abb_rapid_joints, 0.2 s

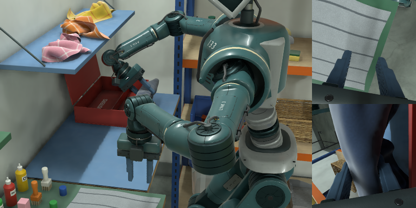R joints 87 42 -110 77 -62 107 -57, 382 -281 103, -72 -1 -69, 69 1 -72, 37. L joints 59 87 -71 139 -100 84 -37, 282 312 123, 1 0 -100, -100 0 -1, 40. Torso joints 386. Base. Camera 58 1268 799, 17 -89 -42, -98 -19 0
T_ROB_R: MoveAbsJ [86.6,41.8,-109.9,76.7,-62.2,107.0,-57.2], vmax, fine, tool0;
T_ROB_R: g_MoveTo 36.6;
T_ROB_L: MoveAbsJ [59.5,86.6,-71.1,139.3,-100.4,83.6,-36.8], vmax, fine, tool0;
T_ROB_L: g_MoveTo 39.9;
Set_torso [385.5];
Set_base [0.0,0.0,0.0];

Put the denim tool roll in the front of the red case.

T_ROB_R: MoveAbsJ [86.9,43.4,-110.0,75.3,-64.2,107.4,-60.0], vmax, fine, tool0;
T_ROB_R: g_MoveTo 26.8;
T_ROB_L: MoveAbsJ [59.4,86.6,-71.2,139.3,-100.5,83.5,-36.8], vmax, fine, tool0;
Set_base [-0.1,0.0,0.0];
